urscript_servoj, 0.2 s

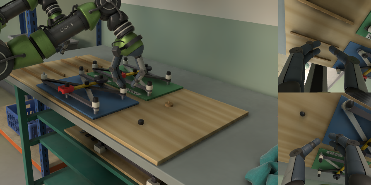R joints 15 -4 122 -29 -89 -137, 438 -369 108, 1 1 -100, -44 90 0, 21, tips 0 -20 145, 12 19 147, -12 19 147. L joints -6 3 114 37 -98 123, 476 111 106, -1 0 -100, 26 -97 0, 21, tips 0 20 145, 12 -19 146, -12 -18 146. Torso joints 681. Base. Camera -161 -1029 429, 65 66 -37, 72 -69 4
servoj([0.2597, -0.0638, 2.1212, -0.4993, -1.5537, -2.3998]) # right
rq_move(212) # right
set_thumb([0.000, -0.020, 0.145]) # right
set_index([0.012, 0.019, 0.147]) # right
set_middle([-0.012, 0.019, 0.147]) # right
servoj([-0.1101, 0.0504, 1.9871, 0.6496, -1.7111, 2.1471]) # left
rq_move(212) # left
set_thumb([0.000, 0.020, 0.145]) # left
set_index([0.012, -0.019, 0.146]) # left
set_middle([-0.012, -0.018, 0.146]) # left
set_torso([0.681])
set_base([0.000, 0.000, 0.0000])

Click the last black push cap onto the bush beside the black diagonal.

servoj([0.4398, -0.0373, 2.0622, -0.5069, -1.5257, -2.3958]) # right
rq_move(211) # right
set_index([0.012, 0.019, 0.146]) # right
servoj([-0.1107, 0.0506, 1.9870, 0.6485, -1.7112, 2.1473]) # left
rq_move(213) # left
set_thumb([0.000, 0.019, 0.145]) # left
set_index([0.012, -0.018, 0.146]) # left
set_base([0.000, 0.000, -0.0002])
